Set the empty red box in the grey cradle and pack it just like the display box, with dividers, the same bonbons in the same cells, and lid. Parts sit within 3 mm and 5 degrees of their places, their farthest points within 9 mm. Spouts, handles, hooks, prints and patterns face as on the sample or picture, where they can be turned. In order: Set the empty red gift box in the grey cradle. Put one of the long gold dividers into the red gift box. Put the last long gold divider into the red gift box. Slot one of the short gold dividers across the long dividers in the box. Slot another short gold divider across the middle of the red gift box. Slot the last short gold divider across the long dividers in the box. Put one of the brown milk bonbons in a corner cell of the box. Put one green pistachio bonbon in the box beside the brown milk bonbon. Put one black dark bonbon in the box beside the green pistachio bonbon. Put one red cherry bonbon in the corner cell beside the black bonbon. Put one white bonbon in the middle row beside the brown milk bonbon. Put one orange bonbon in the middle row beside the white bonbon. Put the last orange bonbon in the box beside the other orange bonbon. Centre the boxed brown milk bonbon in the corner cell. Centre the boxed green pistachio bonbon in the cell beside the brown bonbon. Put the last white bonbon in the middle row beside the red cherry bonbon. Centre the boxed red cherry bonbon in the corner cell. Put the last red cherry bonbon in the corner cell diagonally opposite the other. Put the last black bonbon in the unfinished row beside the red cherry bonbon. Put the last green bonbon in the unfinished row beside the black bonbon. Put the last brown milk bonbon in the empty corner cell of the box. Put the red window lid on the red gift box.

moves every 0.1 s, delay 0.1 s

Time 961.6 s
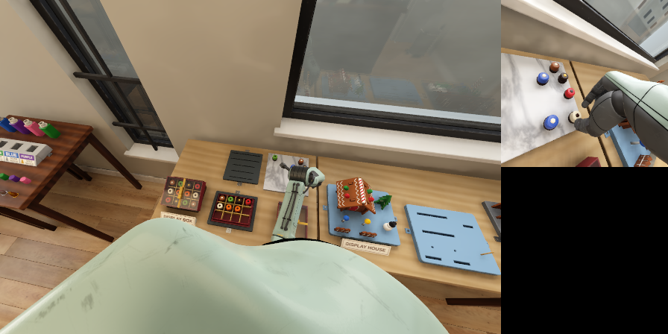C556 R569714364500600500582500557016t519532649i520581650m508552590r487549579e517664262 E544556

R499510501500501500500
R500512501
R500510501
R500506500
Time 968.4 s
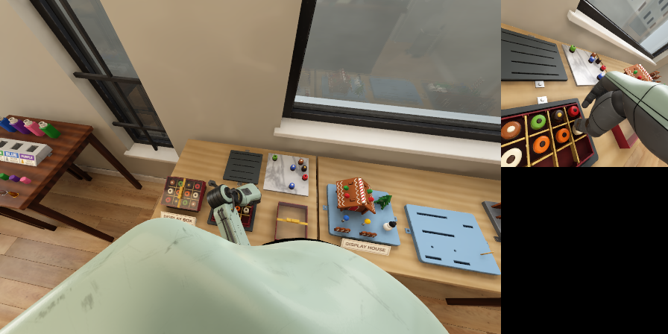C557 R498712344500600500582500557016t520531649i520581650m508553589r487549579e507667244 E544556

hold
hold
hold
hold
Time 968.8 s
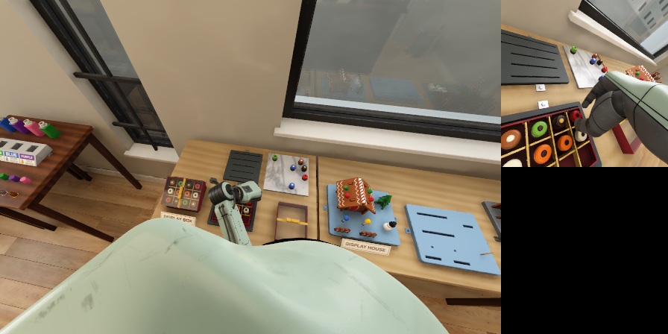C556 R498713346500600500582500557016t520531649i520581650m508553589r487549579e507667245 E544556

R501505501
R502510501
R502511501
R501510501
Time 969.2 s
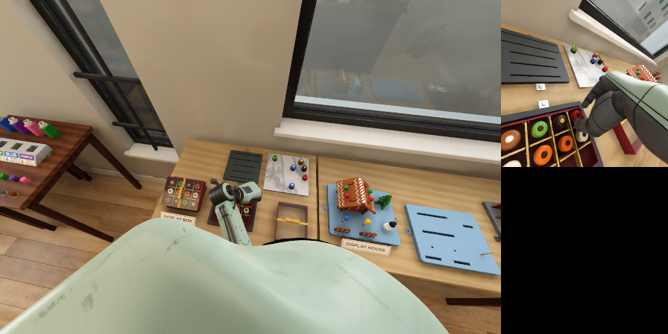C556 R499717346500600500582500557016t520531649i520581650m508553589r487549579e507667245 E544556

R500506500
hold
hold
Rt500501500i500498500
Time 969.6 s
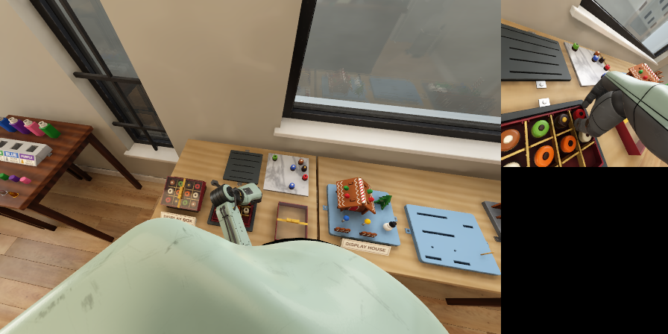C556 R499718346500600500582500557015t520532649i520580650m508553589r487549579e507667245 E544556

R500500500t500505500i501495500
Ri501495500
Rt500504500i501495500
Rt499504500i500495500
Ri500495500
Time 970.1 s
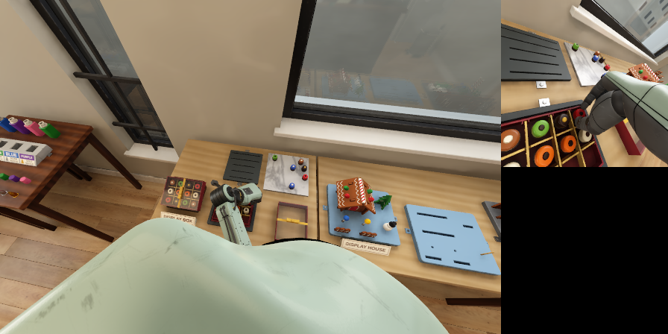C556 R499718346500600500582500557008t519537649i521575651m508553589r487549579e507667245 E544556

Rt500501499i500498499
Rt501501499m500500499r500500499
Rm500500498r500500498
Rt500502500i500498500
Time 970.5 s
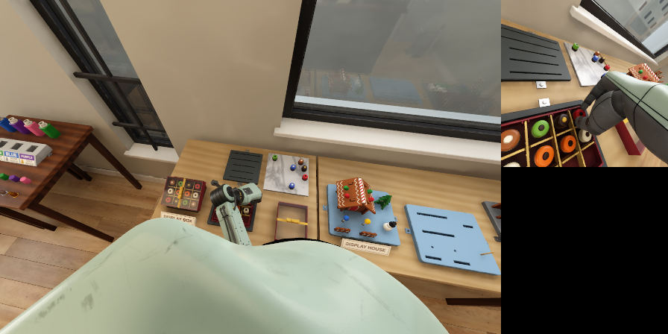C556 R499718346500600500582500557007t520537648i521573650m508553587r487549578e507667245 E544556

Rt500502500m500500498r500500498
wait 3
R499500499
hold
R499501499
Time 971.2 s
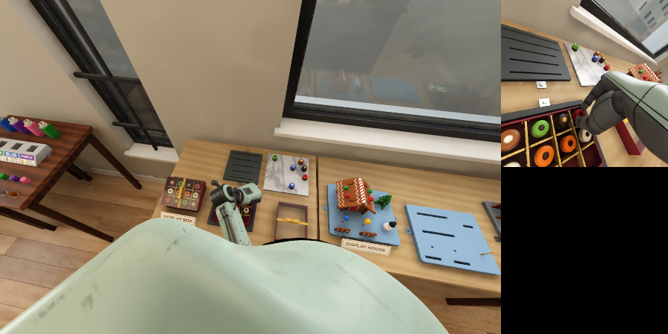C556 R499718346500600500582500557007t520537648i521573650m508553586r487549577e507667244 E544556

hold
R499500500
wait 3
Rt500501500i500499500
Rt500499500i500501500
hold
Rt500498500i500501500
Ri500502500
Rt500496500i499504500
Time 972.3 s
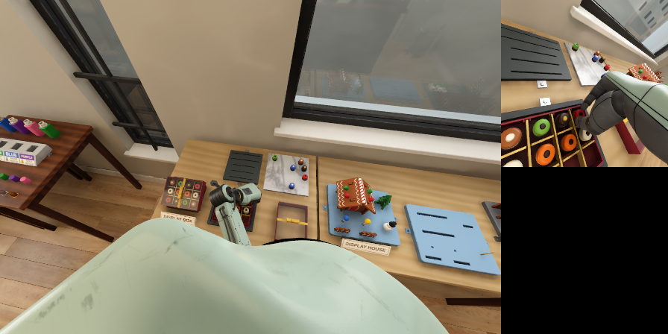C556 R498718346500600500582500557009t519536648i521574650m508553586r487549577e507667245 E544556

Rt500494500i499508500m500500501r500500501
Rt500496500i499506500m500500502r500500502
hold
R500499500m500500502r500500502
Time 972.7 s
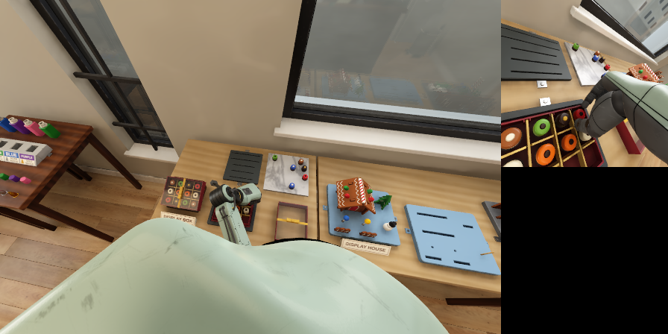C556 R498718346500600500582500557017t519531648i520581650m508553588r487549578e507667245 E544556

R500494500
R500489500
R500491500
hold
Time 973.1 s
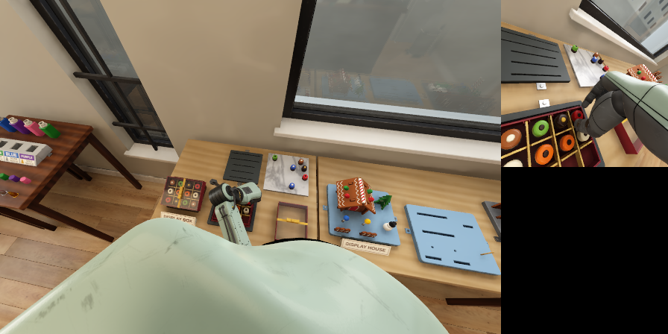C556 R498715346500600500582500557017t519531648i520582650m508553589r487549579e507667245 E544556

hold
hold
R507496503
R516493507
R529494513
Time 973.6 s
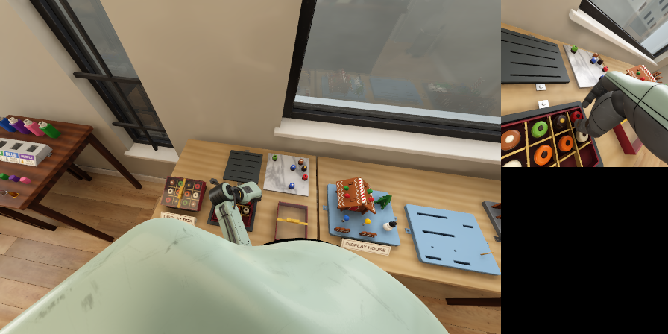C556 R502713347500600500582500557017t519531648i520582650m508553589r487549579e507667245 E544556

R539496518
R544498521
R545499522
R545499521
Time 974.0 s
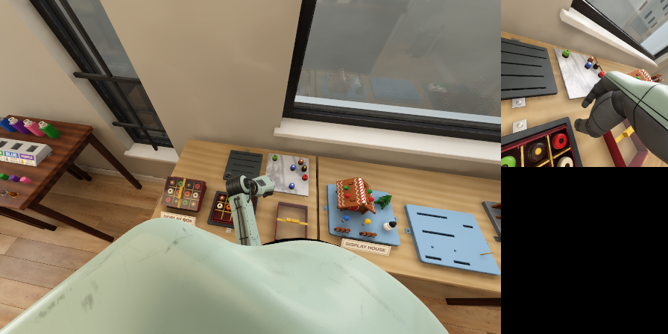C556 R517712354499600500582501557017t519531648i520582650m508553589r487549579e508666250 E544556

R545499521
R545499522
R545499522
R545500521
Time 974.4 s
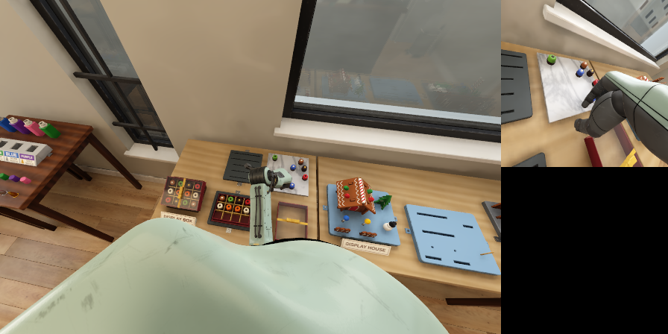C556 R539712365499600500582501557017t519531648i520582650m508553589r487549579e511665259 E544556

R545500521
R545500521
R545500522
R544501521
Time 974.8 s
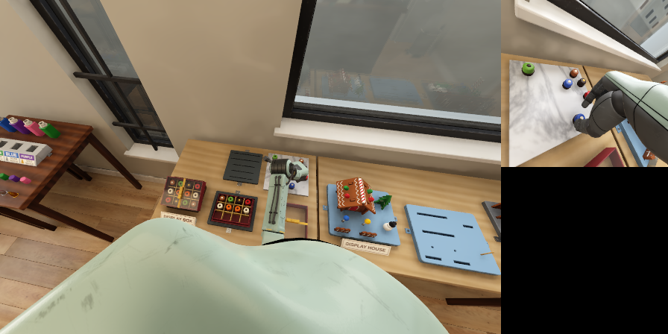C556 R557712373499600500582501557017t519531648i520582650m508553589r487549579e517662270 E544556

R541501520
R530504515
R519505509
R509503504
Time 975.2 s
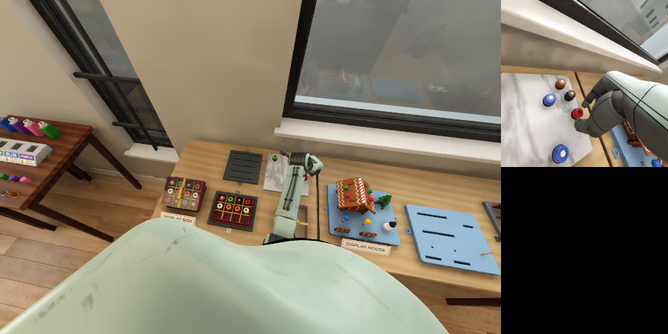C557 R572714380499600499582501557017t519531648i520582650m508553589r487549580e522658278 E544556

R502501501
hold
hold
R499505500500499499500
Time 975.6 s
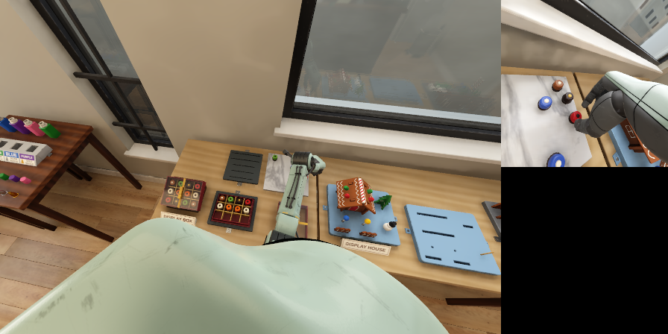C556 R574714381500600500582500557017t519531648i520582650m508553589r487549580e523658278 E544556

R499510499
R499512499
R500510500
R500506500
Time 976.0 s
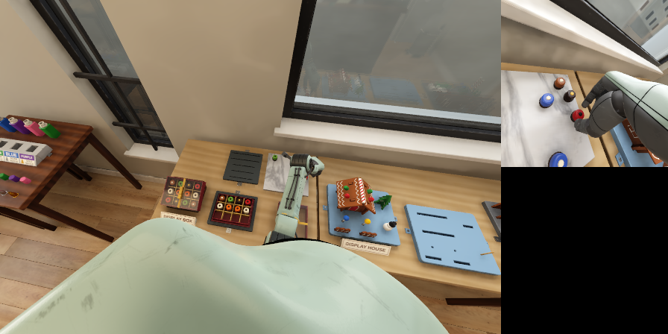C556 R573718380500600500582500558017t519531648i520582650m508553589r487549580e522658278 E544556

hold
hold
hold
Rt500503500i500495500
Rt500505500i500494500
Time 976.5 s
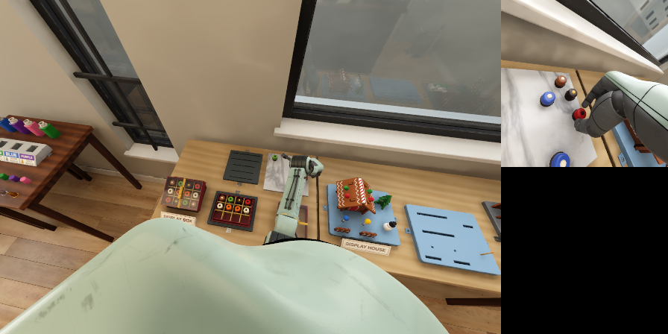C556 R573719380500600500582500558016t519531648i520581650m508553589r487549580e522658278 E544556

Ri501494500
Rt500504500i501494500
Rt500501500i500496499
Rt501504499i501494498m500500497r500500497
R500494500m500499496
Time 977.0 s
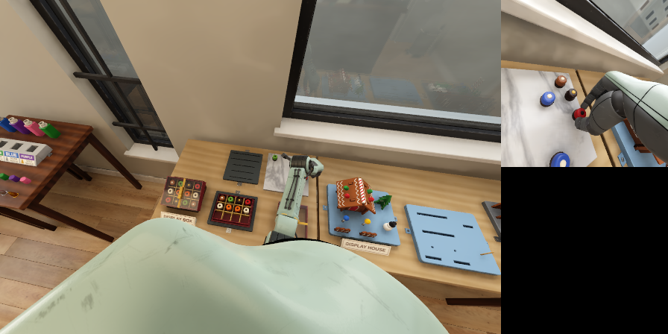C556 R573719380500600500582500558011t519534649i521575651m508553589r487549579e522658278 E544556

R499483499t501507499i501494499r500500496
R489477495m500500496r500500497
R471478487m500500496r500500497
R458483480r500501497
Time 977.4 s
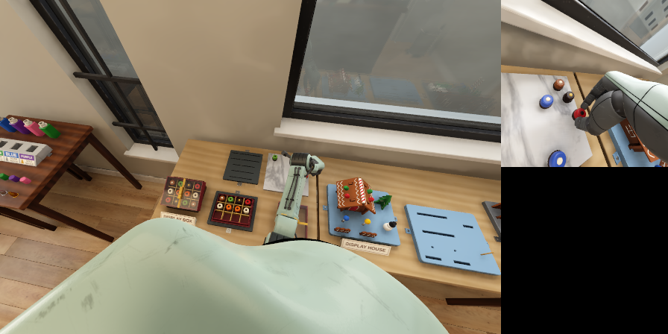C557 R569712379500600500582500558010t520535649i521575651m508552584r487549575e519660274 E544556

R452489477m500501497r500501497
R450495477
R450498478
R450499477
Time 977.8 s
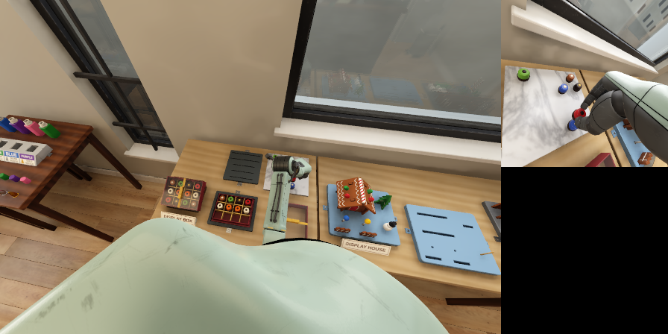C556 R549707369501600501582499558010t520535649i521575651m508553580r487550571e512664262 E544556

R450499477
R450499477
R450499477
R450500477
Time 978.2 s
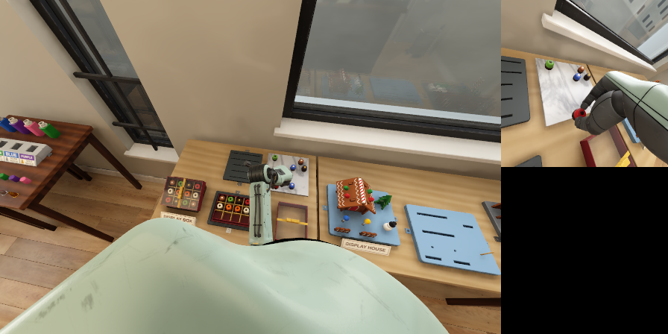C556 R527707359501600501582499557010t520535649i521575651m508553580r487550571e508666252 E544556

R450501477
R450501477
R449501477
R449501477
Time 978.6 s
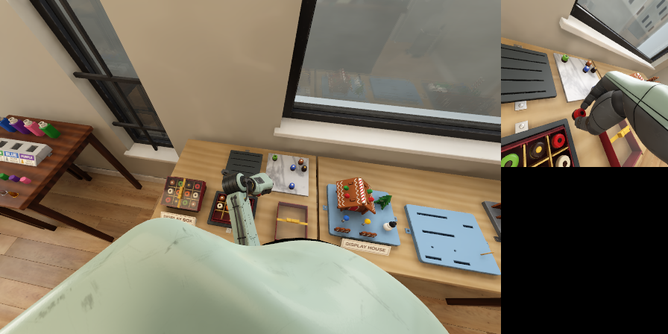C556 R505707349501600501582498557010t520535649i521575651m508553580r487550571e507667247 E544556

R450502477
R450502477
R450502477499500502500
R450504478
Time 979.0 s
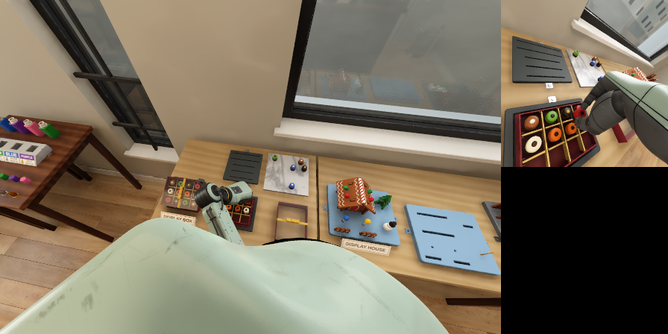C556 R483707339501600501582498557010t520535649i521575651m508553580r487550571e505667246 E544556

R451506478
R460509482
R476514489
R489514496
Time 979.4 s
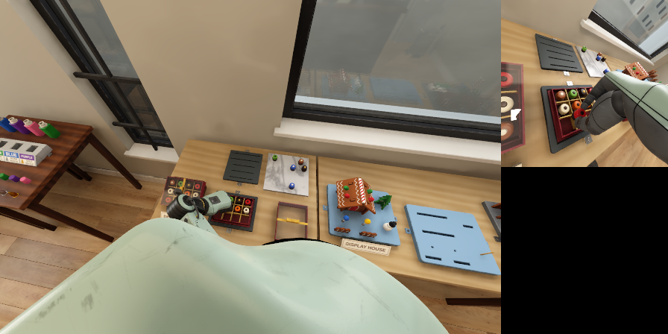C556 R465710331501600501582499557010t520535649i521575651m508553580r487550571e501666248 E544556

R497507499
hold
hold
R500505500
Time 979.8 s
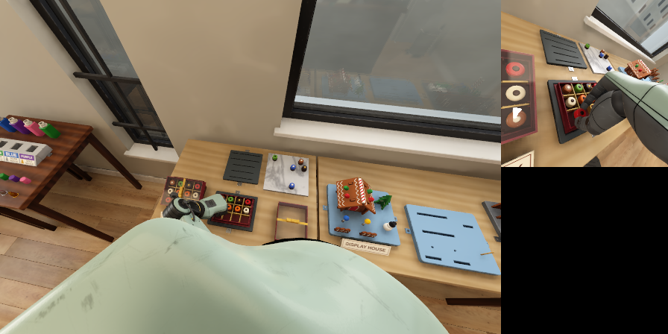C556 R463713330500600500582500557010t520535649i521575651m508553580r487550571e501666248 E544556

R501510501500501500500
R501512501
R500510500
hold
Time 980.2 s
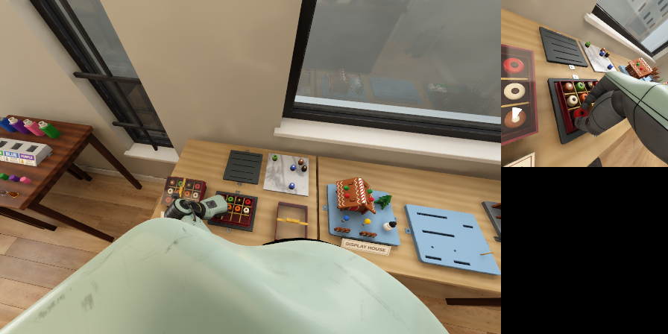C556 R464717331500600500582500557010t520535649i521575651m508553580r487550571e501666248 E544556

hold
R500500500
hold
Rt500504499i500496499
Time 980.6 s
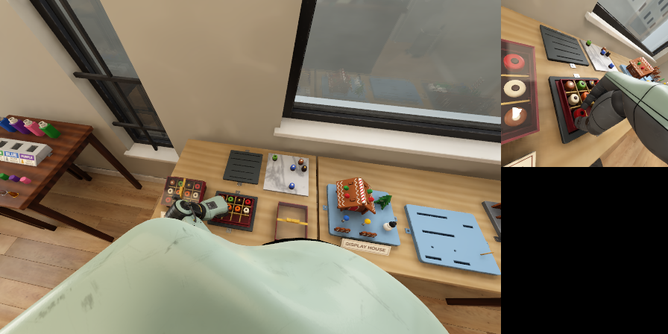C556 R464718331500600500582500557010t520535649i521575651m508553580r487550571e501666248 E544556

Rt500501500i500499500
Rt500499500i500501500
hold
Rt500499500i500501500
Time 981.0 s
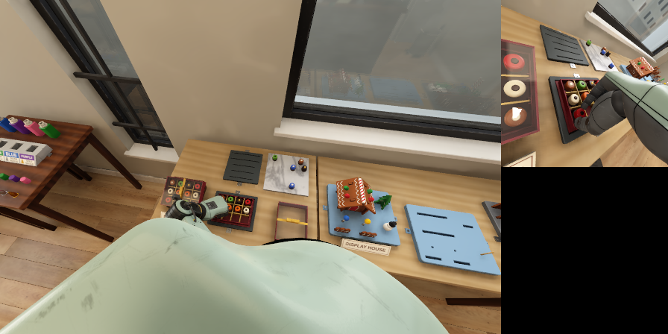C556 R464718331500600500582500557012t520533649i521576651m509553580r487550571e501666248 E544556

Rt500499500i500501500
Rt500497500i499503500
Rt500496500i499506500m500500502r500499502
Rt500498499i499505499m500498504r500499505
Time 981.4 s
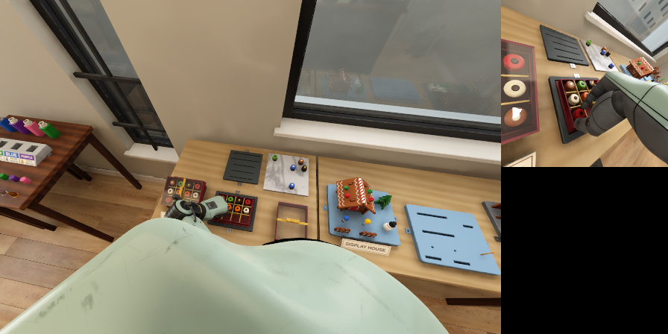C556 R464718331500600500582500557016t519531649i520579651m509553581r487549572e501666248 E544556

Ri500502499m500498505r500499506
Rt500501500m500498505r500500505
Rm499500503r500500503
R500498500m499500503r500500502
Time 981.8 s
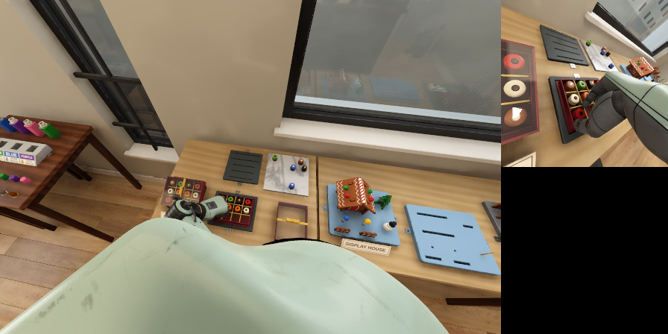C556 R464718331500600500582500557017t520531649i520581650m508551587r487549579e501666248 E544556

R501489500m500501502
R504481503m500501502
R519481511
R535486520
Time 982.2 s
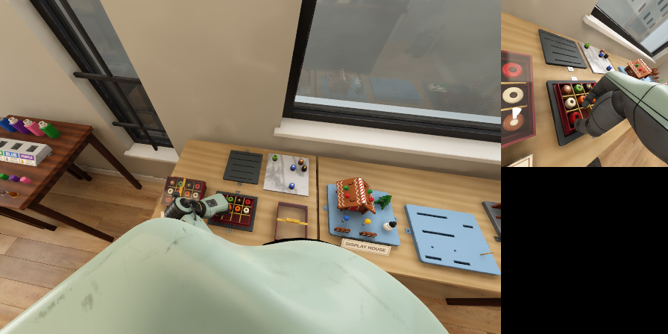C556 R467712333500600500582500557017t520531649i520582650m508552589r487548579e502666248 E544556

R543491525
R545495526
R546497526
R545498526
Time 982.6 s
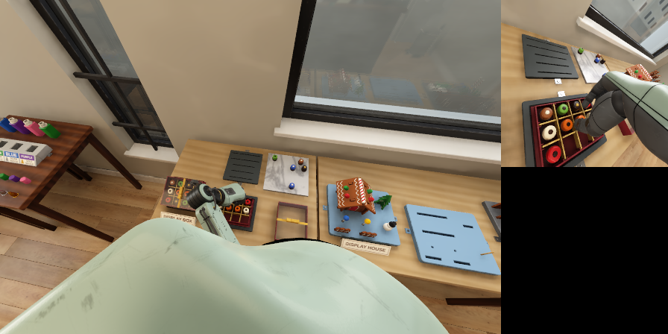C556 R489709345499600499582501557017t520531649i520582650m508552589r487548579e504666248 E544556

R545499527
R545499527
R546499527
R546500526
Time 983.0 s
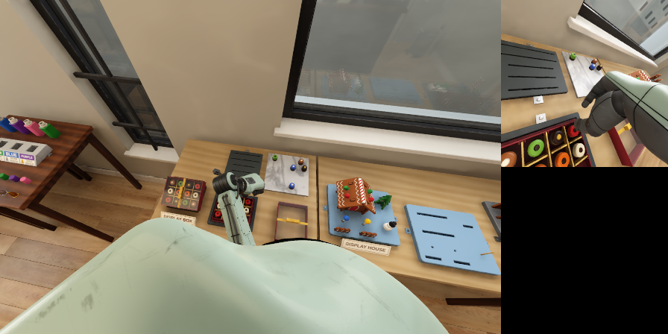C556 R509709356499600499582501557017t520531649i520582650m508552589r487548579e506666253 E544556

R545500526
R545500527
R545500527
R546500527
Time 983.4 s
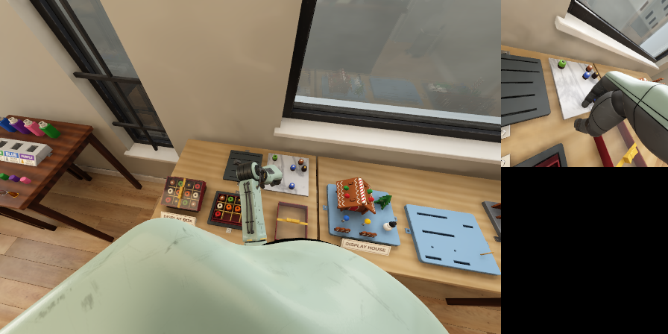C556 R526709366499600499582501557017t520531649i520582650m508552589r487548579e508665261 E544556

R546500527
R545501527
R545501527
R545501526
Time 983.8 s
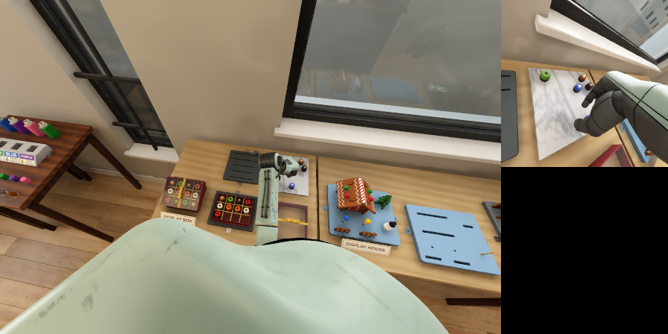C556 R549709379499600499582501557017t520531649i520582650m508552589r487548579e513661273 E544556

R545502527
R545502527
R544504526
R541506524
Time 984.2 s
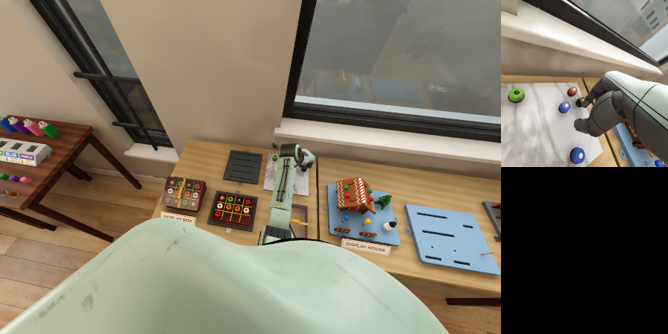C556 R566710389499600499582501557017t520531649i520582650m508552589r487548579e522655286 E544556

R530510518
R516512510
R505509504
hold
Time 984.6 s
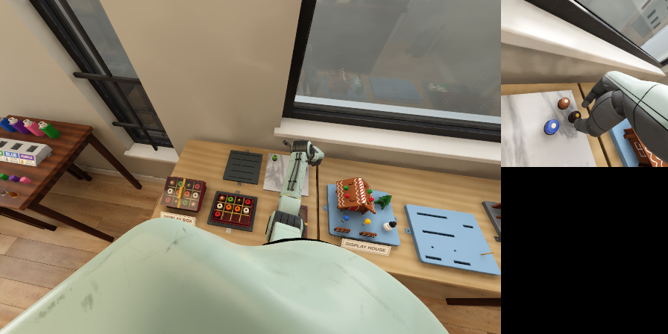C557 R575714394499600500582501557017t520531649i520582650m508552589r487549579e526651292 E544556

hold
R500500500
R500501500
R500505500
R499509500
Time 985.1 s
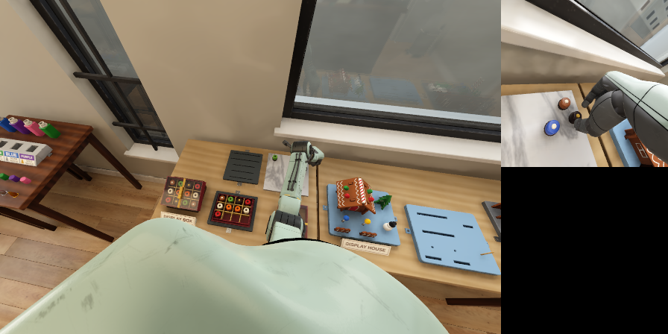C556 R575715394500600500582500557017t520531649i520582650m508552589r487549579e526651292 E544556

R499510500
R500509499
R500505500
R500502500
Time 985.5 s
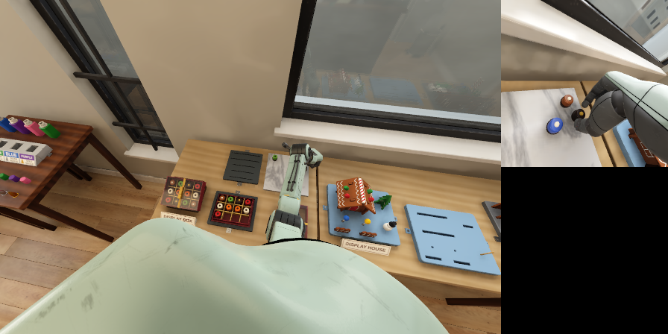C556 R575719394500600500582500557017t520531649i520582650m508552589r487549579e526651292 E544556

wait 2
Rt500504500i500497500
Rt500506500i500496500
Rt500506500i500496500
Rt500505500i500496500
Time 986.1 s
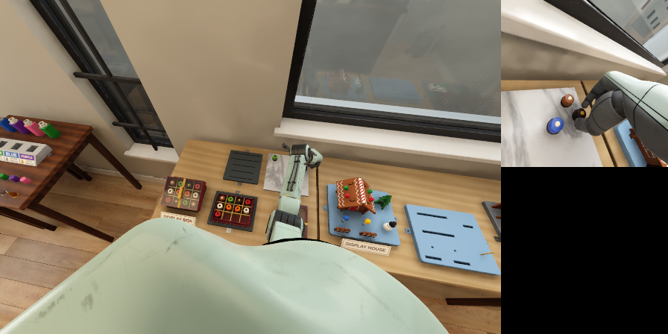C556 R575719394500600500582500557011t520535649i520579650m508552589r487549579e526651292 E544556

Rt500501500i500499500
Rt500504499i500496499m500500499r500500499
Rt500505498i501495498m500500496r500500496
Rt500506498i501494499
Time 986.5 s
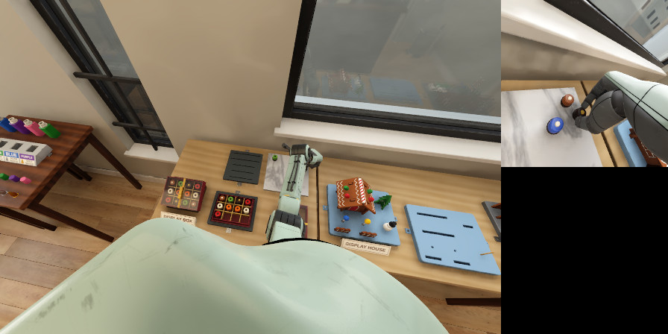C556 R575719394500600500582500557009t519537649i521577650m508552588r487549578e526651292 E544556

R500494499m500500496r500500496
R498484498m500500496r500500497
R488479492t501505499m500500496r500501497
R472481482
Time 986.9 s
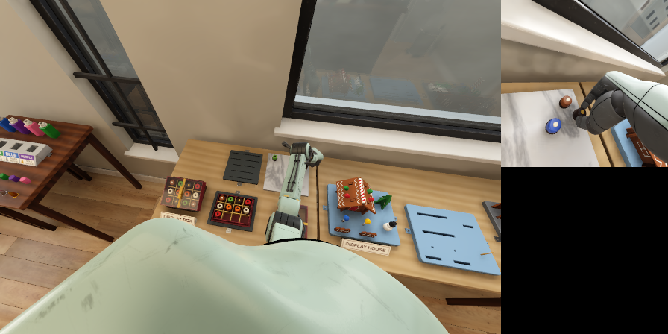C557 R571712392500600500582500557008t519538648i521577650m508552582r487549573e524653289 E544556

R461486474
R456492471m500501499r500501499
R455496470
R454498470
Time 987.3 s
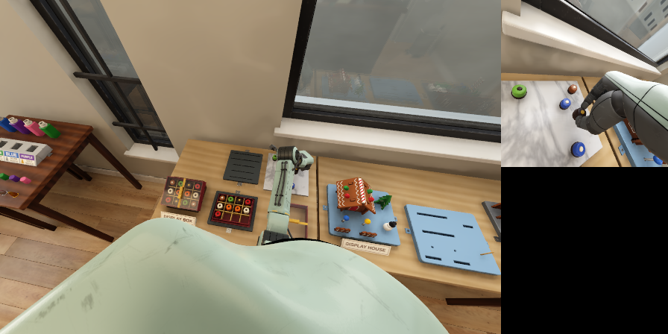C556 R554709381500600501582499557008t519537648i521577650m508553581r487550572e516660276 E544556

R455499470
R454500470
R454500470
R454500470
